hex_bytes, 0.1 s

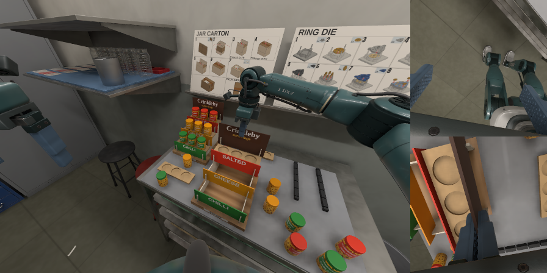R 147 309 450, 0 100 0, 46 0 89, 2. L -305 168 166, 0 100 0, 100 0 4, 110. Base. Head -2 36. Camera 562, 0 59 81, 100 0 0

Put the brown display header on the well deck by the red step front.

8008008008008008009E0800800800800800800000800800800800800
